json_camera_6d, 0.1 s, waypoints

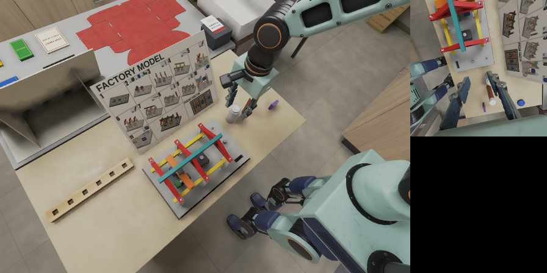R 101 -90 609, -11 39 91, -67 -71 23, 50. Base. Camera 741, 10 -39 -92
{"arm": {"position": [0.101, -0.090, 0.609], "rotation": [-0.736, 0.586, -0.340, -0.669, -0.708, 0.227], "gripper": 0.050}, "base": [0.000, 0.000, 0.000]}

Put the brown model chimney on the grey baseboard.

{"arm": {"position": [0.155, -0.146, 0.640], "rotation": [-0.768, 0.551, -0.326, -0.632, -0.735, 0.248], "gripper": 0.050}, "base": [0.000, 0.000, 0.000]}
